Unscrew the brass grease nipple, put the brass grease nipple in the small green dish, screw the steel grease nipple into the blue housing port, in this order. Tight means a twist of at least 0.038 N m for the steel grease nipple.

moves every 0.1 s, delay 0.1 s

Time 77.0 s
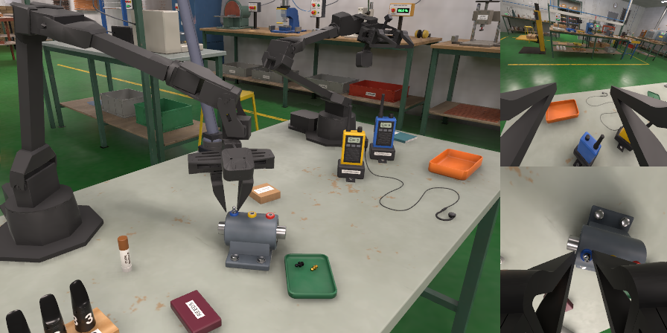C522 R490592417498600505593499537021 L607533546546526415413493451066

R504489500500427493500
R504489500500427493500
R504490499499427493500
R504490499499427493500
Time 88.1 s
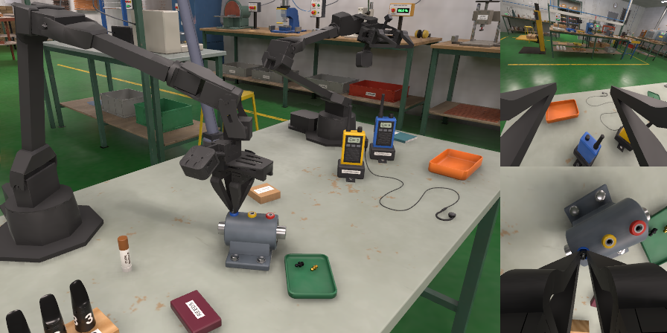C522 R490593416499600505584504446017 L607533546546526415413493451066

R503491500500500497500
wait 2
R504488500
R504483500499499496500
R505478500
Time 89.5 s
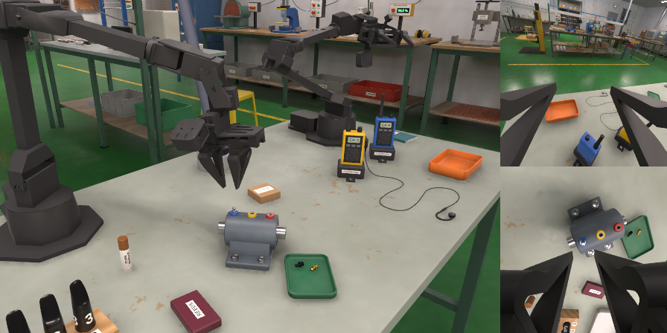C522 R488578417517599501591485461026 L607533546546526415413493451066

R478461505482475468500
R479462505480477469500
R480464505480479471500
R483466505480481475500
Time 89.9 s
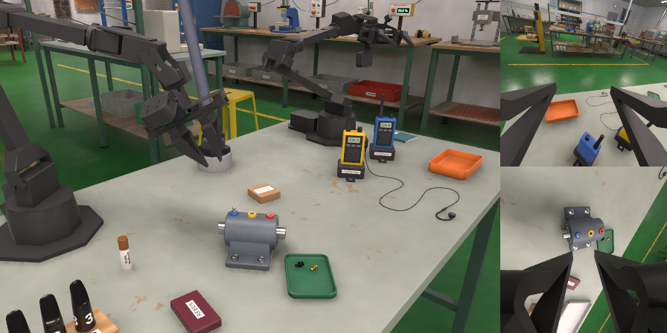C522 R480567418549587493586450492026 L607533546546526415413493451066

R485470504482485479500
R489475504485489483500
R492480503489492487500
R495485502492494491500
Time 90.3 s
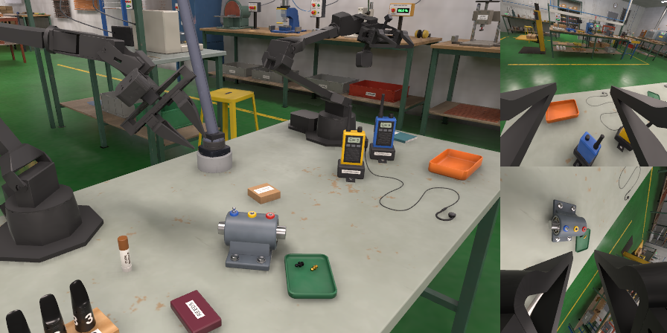C522 R476559418568572488573434515026 L607533546546526415413493451066

R497489501495496494500
hold
hold
hold
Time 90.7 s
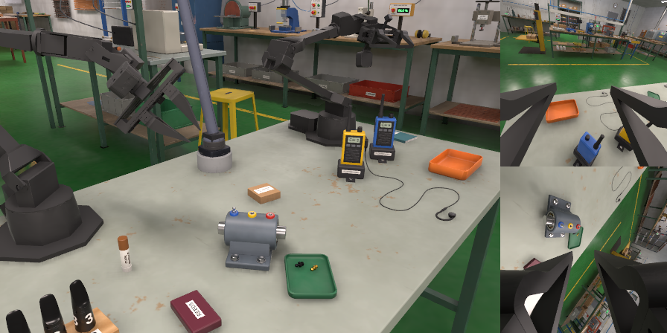C522 R474558419572568487569431521026 L607533546546526415413493451066

hold
hold
hold
hold
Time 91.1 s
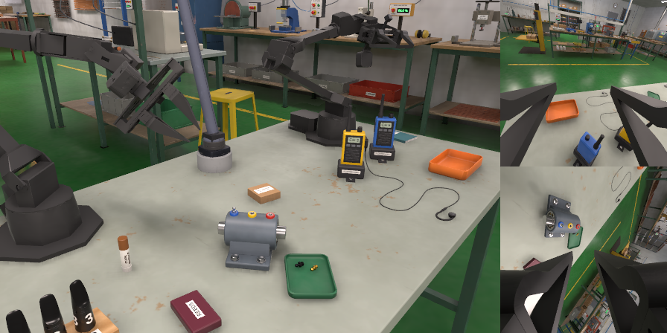C522 R474558419572568487569431521026 L607533546546526415413493451066

hold
hold
hold
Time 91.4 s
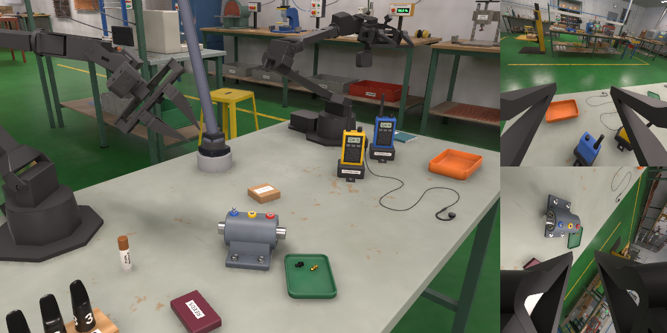C522 R474558419572568487569431521026 L607533546546526415413493451066

hold
hold
hold
hold
hold
hold
hold
hold
hold
hold
hold
hold
hold
hold
hold
hold
R501494501
done
